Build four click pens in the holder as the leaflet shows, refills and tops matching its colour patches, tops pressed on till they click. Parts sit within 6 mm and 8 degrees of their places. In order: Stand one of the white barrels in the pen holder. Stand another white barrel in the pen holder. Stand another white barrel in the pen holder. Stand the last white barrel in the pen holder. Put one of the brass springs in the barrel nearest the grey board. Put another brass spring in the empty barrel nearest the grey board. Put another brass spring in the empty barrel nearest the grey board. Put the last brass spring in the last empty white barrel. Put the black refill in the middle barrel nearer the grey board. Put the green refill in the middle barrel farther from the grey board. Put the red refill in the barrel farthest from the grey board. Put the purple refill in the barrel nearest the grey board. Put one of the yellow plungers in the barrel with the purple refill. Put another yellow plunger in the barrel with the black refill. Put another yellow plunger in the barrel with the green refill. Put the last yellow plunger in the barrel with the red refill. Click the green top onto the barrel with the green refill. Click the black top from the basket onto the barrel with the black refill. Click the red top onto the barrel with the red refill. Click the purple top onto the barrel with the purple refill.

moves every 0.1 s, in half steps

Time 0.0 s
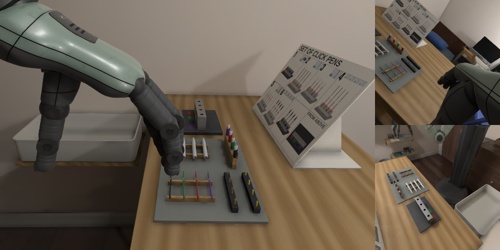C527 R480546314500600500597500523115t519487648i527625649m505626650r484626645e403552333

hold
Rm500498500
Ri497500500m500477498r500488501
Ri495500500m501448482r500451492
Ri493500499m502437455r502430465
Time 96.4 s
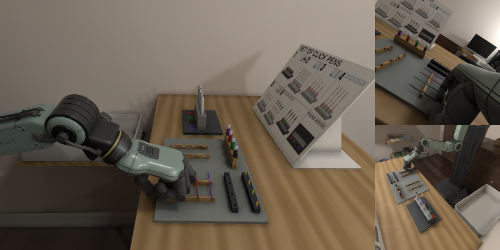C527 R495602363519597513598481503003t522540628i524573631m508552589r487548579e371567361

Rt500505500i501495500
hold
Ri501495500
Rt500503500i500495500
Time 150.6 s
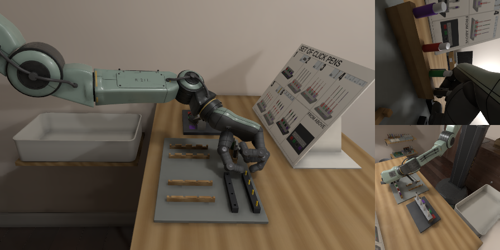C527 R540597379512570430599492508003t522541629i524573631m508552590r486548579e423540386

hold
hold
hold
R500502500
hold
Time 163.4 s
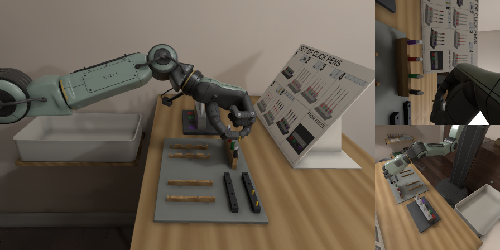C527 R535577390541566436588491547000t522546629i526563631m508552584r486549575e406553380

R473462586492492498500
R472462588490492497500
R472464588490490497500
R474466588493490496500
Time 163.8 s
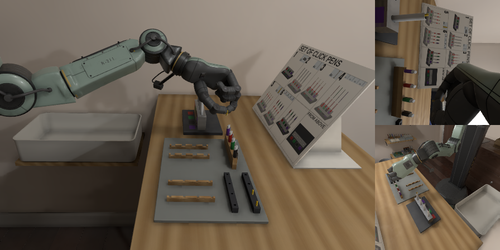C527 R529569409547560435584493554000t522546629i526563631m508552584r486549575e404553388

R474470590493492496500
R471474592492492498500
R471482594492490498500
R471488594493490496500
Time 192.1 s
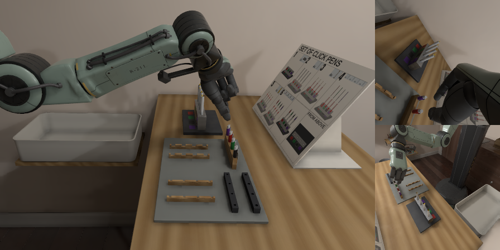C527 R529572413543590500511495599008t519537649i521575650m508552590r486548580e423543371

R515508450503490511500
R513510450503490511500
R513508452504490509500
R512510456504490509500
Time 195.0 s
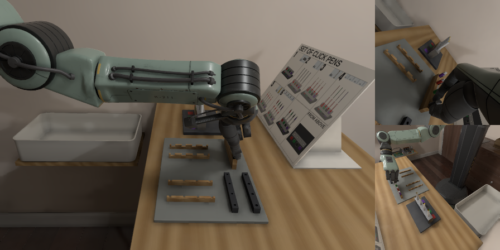C527 R534589393528595511497490599000t520543649i522569651m507552590r486548580e439527359

Rt500505498i500495498m500500498r500501498
R500500500t501507497i501493497m501499496r500500496
R500490500t501507498
R500480500m500500496r500500496
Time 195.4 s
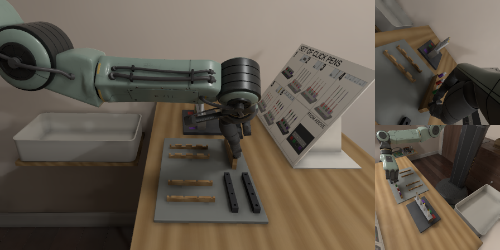C527 R534588393528595511497490599000t520544648i522568650m508551586r486548576e438527359

R500470500m500500496r500500497
R500464500m500500496r500501497
R500462500m500500496r500501497
R500464500
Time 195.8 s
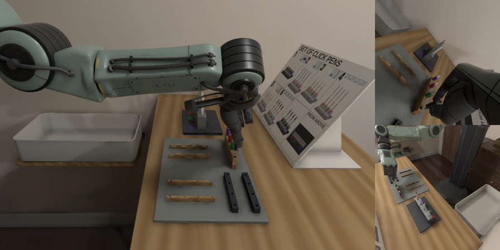C527 R534580393528595511497490599000t520543648i522568650m508552581r486549572e438528359

R500478500m500500496r500501497
R500492500
Rm500501497r500501497
hold
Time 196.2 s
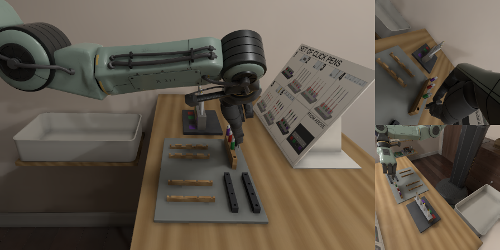C527 R534578393528595511497490599000t520543648i522568650m508553577r486550568e438528359

R499496502500502500500
R498478508500512500500m500501498r500501499
R493458517500524500500
R491444527500532500500
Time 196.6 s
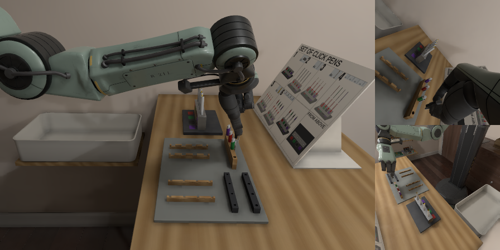C527 R533572395529596507509490599000t520543648i522568650m508554575r486551567e435532361

R489440532500536500500
R491442535500536500500
R490448539500536500500
R489454543500538500500
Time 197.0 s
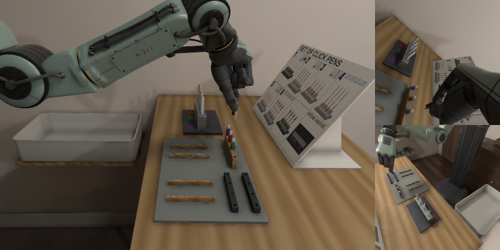C527 R531559403529596499537490593000t520543648i522568650m508554575r486551567e429538367

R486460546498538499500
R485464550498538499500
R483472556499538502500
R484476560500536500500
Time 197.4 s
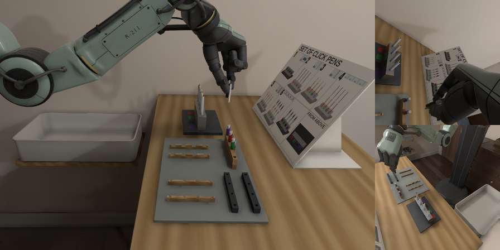C527 R527552413527596490562490578000t520543648i522568650m508554575r486551567e424541376

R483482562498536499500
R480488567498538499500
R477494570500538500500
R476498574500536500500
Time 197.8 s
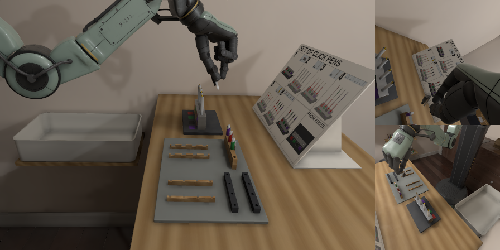C527 R523550428523596483582491557000t520547647i522564648m508554575r486551567e421542387

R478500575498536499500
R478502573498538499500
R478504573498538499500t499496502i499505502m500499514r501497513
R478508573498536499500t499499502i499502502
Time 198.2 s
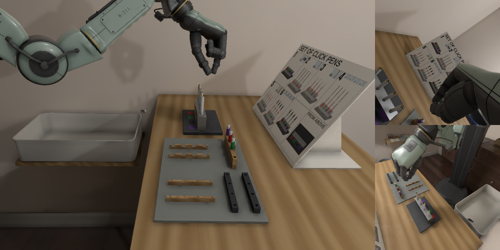C527 R518551444517596476594491532000t520546648i522567649m508552583r487549574e418539400

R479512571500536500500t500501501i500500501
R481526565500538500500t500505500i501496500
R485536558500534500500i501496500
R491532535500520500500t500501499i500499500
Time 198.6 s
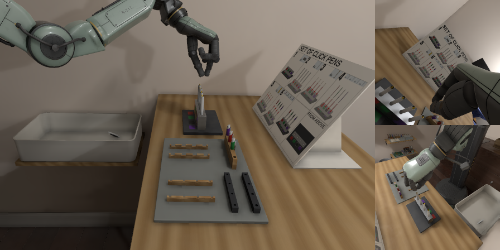C527 R514557457510596473599492506000t520548649i522565651m508553589r487548580e417532413

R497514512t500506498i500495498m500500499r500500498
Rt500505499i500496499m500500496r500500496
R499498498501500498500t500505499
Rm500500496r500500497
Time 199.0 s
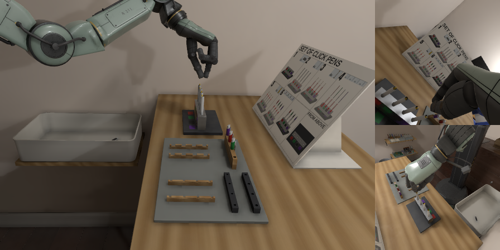C527 R514558457510596472599491505000t519549649i522565651m508553585r487549576e416531414

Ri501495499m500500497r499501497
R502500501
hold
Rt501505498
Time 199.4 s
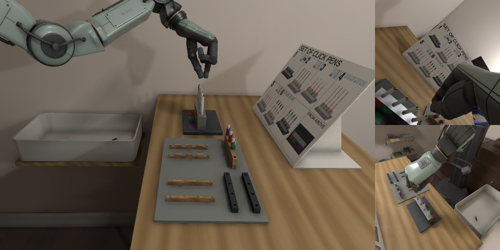C527 R514558457510596472599491505000t519549649i522564651m508553583r486550574e416531414

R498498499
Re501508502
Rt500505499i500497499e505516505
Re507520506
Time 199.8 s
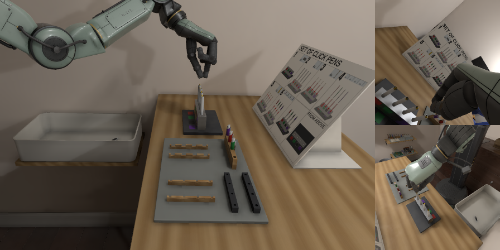C527 R514558458510596472599491505000t519549649i522564651m508553583r486550574e416533414

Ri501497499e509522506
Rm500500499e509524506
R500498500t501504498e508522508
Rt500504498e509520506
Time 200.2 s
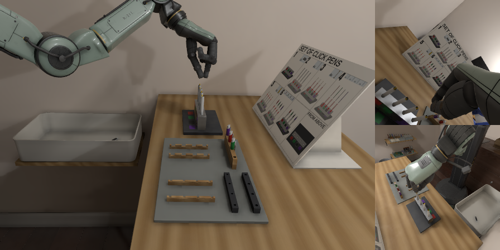C527 R514557458511596473599490505000t519549649i523564651m508553582r486550574e418538416

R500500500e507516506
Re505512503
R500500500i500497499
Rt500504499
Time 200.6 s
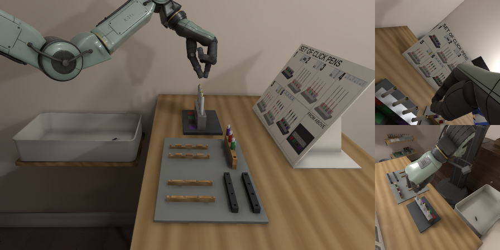C527 R514557458510596472599491505000t519549648i523564651m508553582r486550574e419541416

hold
hold
hold
R504504486500488500500t500503499i500498499m500500501
R510508472500476500500t500497500i500503500m500500503r500499502
